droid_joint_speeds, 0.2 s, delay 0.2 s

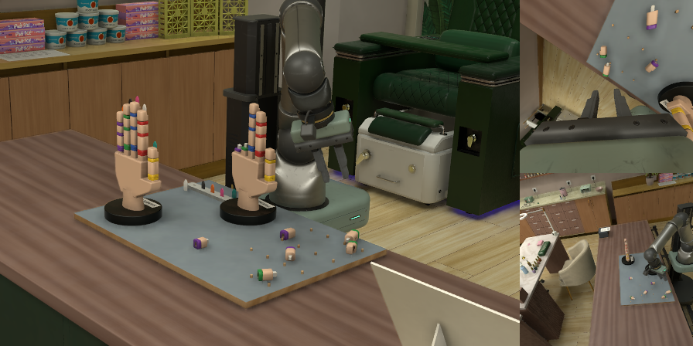R joints 51 23 7 81 16 88 5, 431 -312 161, 8 37 -93, -78 -55 -29, 27. Torso joints 318. Base. Camera 1485 -1541 670, -68 66 -30, 69 72 3

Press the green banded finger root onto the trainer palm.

[-0.15, 0.42, -0.04, -0.24, 0.04, 0.35, 0.49, 0.75, 0.000, 0.000, 0.000, 0.00]
